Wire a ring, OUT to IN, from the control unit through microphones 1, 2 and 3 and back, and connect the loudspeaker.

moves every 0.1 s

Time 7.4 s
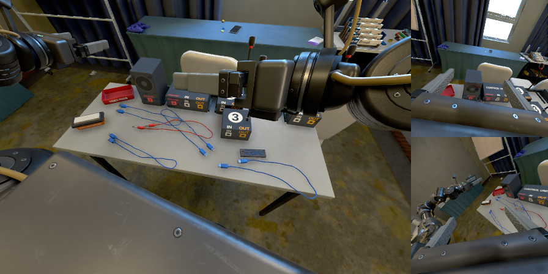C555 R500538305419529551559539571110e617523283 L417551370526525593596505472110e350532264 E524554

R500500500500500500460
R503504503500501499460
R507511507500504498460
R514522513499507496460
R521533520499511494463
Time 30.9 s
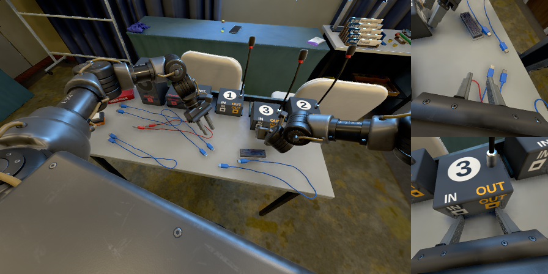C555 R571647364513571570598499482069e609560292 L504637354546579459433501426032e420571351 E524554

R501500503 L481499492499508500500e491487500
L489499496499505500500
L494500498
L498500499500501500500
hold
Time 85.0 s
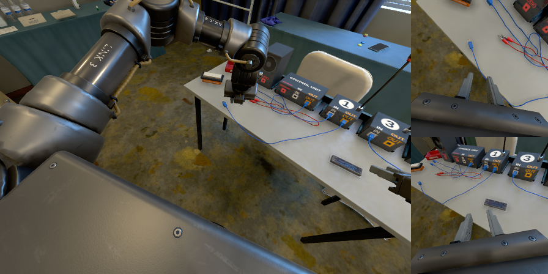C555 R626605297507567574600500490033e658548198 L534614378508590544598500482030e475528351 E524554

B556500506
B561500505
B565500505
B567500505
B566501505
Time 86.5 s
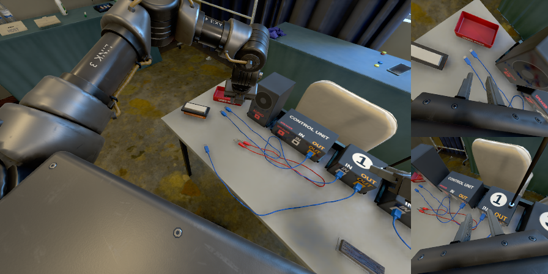C555 R626606297507567574600500490033e656548194 L534615378508590543598500482030e473527348 E524554

hold
hold
hold
hold
hold
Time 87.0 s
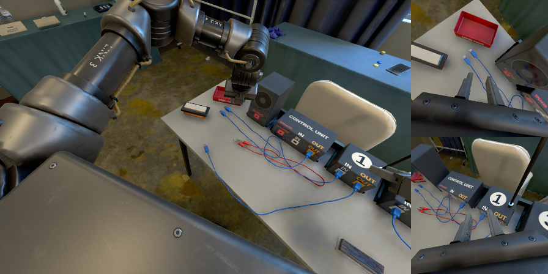C555 R626606297507567574600500490033e656548194 L534615378508590543598500482030e473527348 E524554

hold
hold
E499500
E484497
E455491
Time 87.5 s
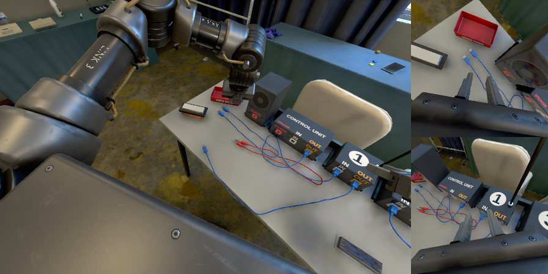C554 R624606301505567574600500494033e658548200 L529615379506590544599500486030e469528347 E522554

E423485
E401481
E398481
E415484
E447490
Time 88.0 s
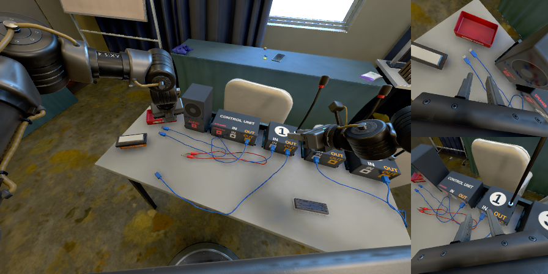C549 R577608349470567568591500541033e654550275 L457617373485590542594500533030e419529318 E494549

hold
hold
hold
hold
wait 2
R492501501500499500500 L499501501501498501506
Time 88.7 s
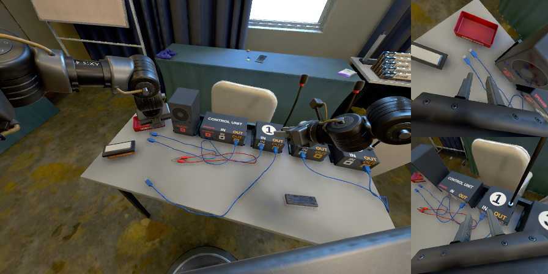C549 R570608353466567566589500546033e651550283 L449617370483590541592500538030e414530313 E491548

R483504502 L498502504502495502500
R470507505499498499500 L496504507504492503500
R459509506498496499500 L495506510506489504500
R452511506499495499500 L493508511507487505500
R449511505499495499500e459495552 L493508511507486505500e527506505
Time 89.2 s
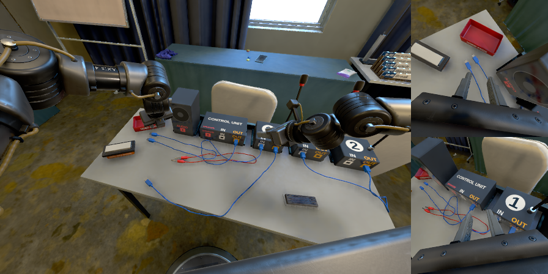C549 R556611355464568563587500550033e640549302 L447619374473586544586502551036e422533315 E491548

R449511502499496499500e454494550 L493507511507485505500e533504504
R449511498499496499500e450495546 L494506511507485505500
R449512494498495499500 L494506509507487505500
R449511492498495499500 L494505508506488505500
R449512489499495499500 L495504507505491504500
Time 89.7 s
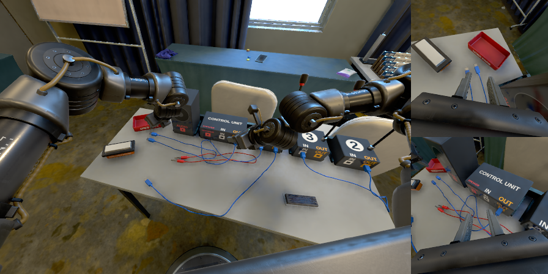C549 R525618353459571557582500558033e612547326 L443623380452576544568501573036e438539317 E491548

R451512486499496499500 L497503504504493503500
R451512484499496499500e438500524 L498501502
R452512484499495499500e440499519 L499500501501498501500
R451512484499495499500e440502514
R452512484499496499500e441505509 L500501500
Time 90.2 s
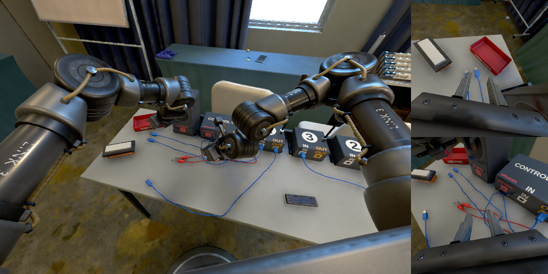C549 R498625345456573553576499565033e579548338 L442624381446572543562500578036e443542318 E491548

R452511482499496499500e442506505
R453512480499495499500e445507500
R455512477498495499500e447507498
R456511474498495499500e448507494
R458510471499495499500e448506492
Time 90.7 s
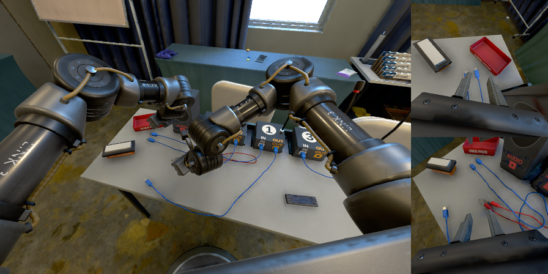C549 R473632334453575546570500571033e549551338 L442624382446572543562500578036e442542317 E491548

R461512468499496499500
R463511468499496499500
R467509470499496499500
R474507475499497500500
R482505482500498500500
